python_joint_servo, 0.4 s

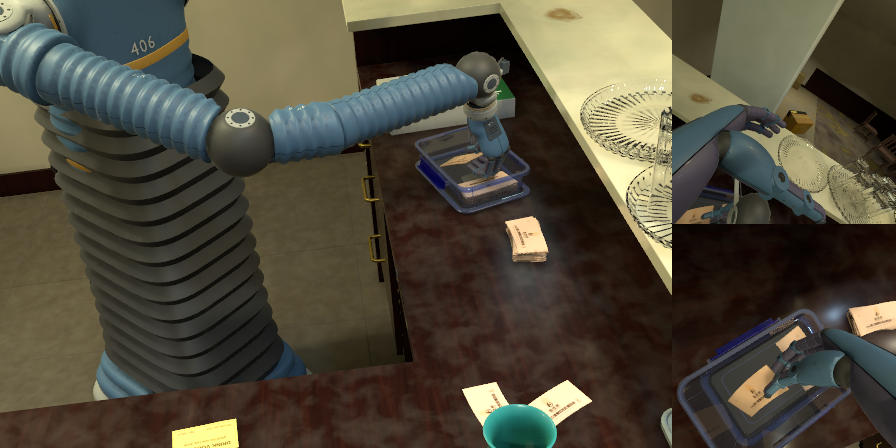R joints 76 -10 -87 63 -101 79 -94, 619 399 824, -63 27 -73, 75 -6 -66, 15, tips 15 27 144, 23 57 142, 6 57 142, -11 57 138. L joints 75 64 -52 134 -153 105 -24, 670 364 1257, 92 -18 -34, -14 -98 13, 116, tips 15 27 139, 23 -111 142, 6 -111 142, -11 -111 137. Torso joints 364. Camera 1545 -929 1755, -60 58 -55, 74 66 -11
right.servo_j([1.334, -0.182, -1.520, 1.108, -1.758, 1.384, -1.645])
right.gripper.move(0.015)
right.move_thumb(0.015, 0.027, 0.144)
right.move_index(0.023, 0.057, 0.142)
right.move_middle(0.006, 0.057, 0.142)
right.move_ring(-0.011, 0.057, 0.138)
left.servo_j([1.301, 1.122, -0.899, 2.346, -2.663, 1.826, -0.418])
left.gripper.move(0.116)
left.move_thumb(0.015, 0.027, 0.139)
left.move_index(0.023, -0.111, 0.142)
left.move_middle(0.006, -0.111, 0.142)
left.move_ring(-0.011, -0.111, 0.137)
torso.move(0.364)

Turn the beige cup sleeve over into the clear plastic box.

right.servo_j([1.347, -0.188, -1.509, 1.061, -1.743, 1.390, -1.688])
right.move_thumb(0.015, 0.026, 0.145)
right.move_ring(-0.011, 0.058, 0.138)
